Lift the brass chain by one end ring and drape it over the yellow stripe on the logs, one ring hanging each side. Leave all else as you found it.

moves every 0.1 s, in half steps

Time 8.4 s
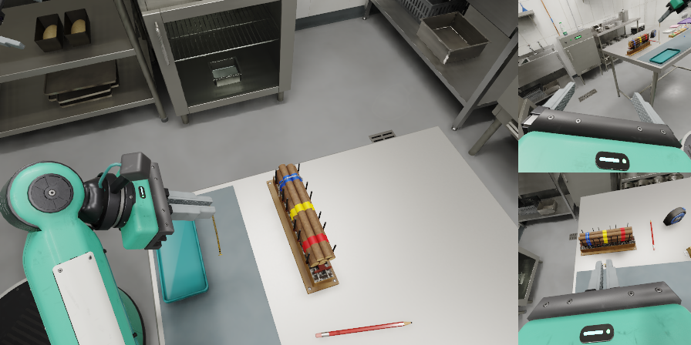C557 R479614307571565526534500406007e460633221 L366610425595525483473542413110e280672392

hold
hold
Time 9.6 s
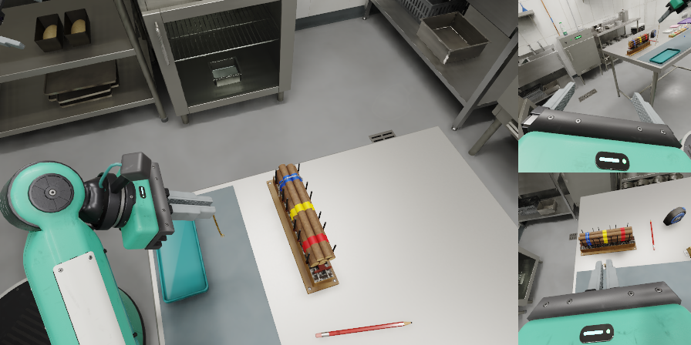C557 R479614307571565526534500406007e460633221 L366610425595525483473542413110e280672392

hold
hold
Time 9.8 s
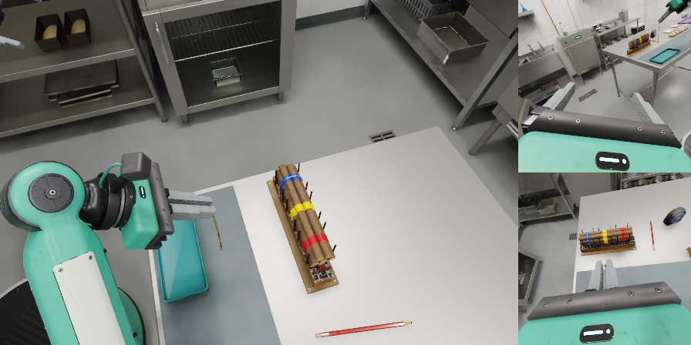C557 R479614307571565526534500406007e460633221 L366610425595525483473542413110e280672392

hold
hold
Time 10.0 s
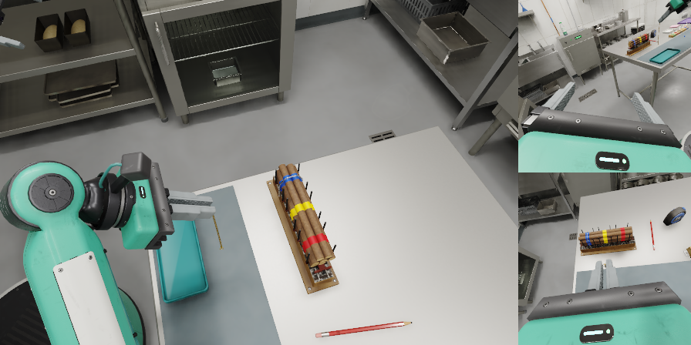C557 R479614307571565526534500406007e460633221 L366610425595525483473542413110e280672392

hold
hold
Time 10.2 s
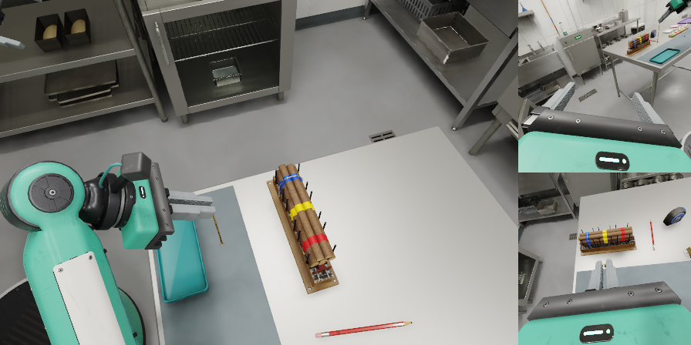C557 R479614307571565526534500406007e460633221 L366610425595525483473542413110e280672392

hold
hold
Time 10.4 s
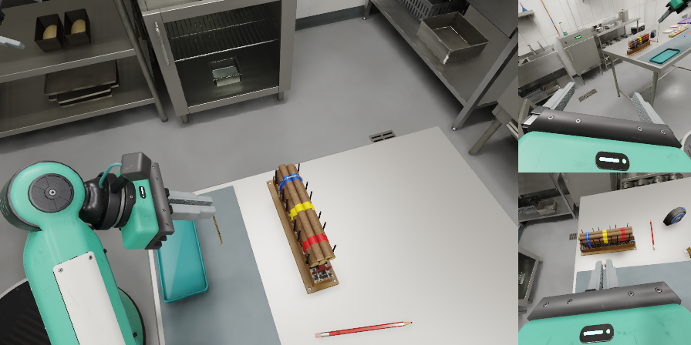C557 R479614307571565526534500406007e460633221 L366610425595525483473542413110e280672392

hold
hold
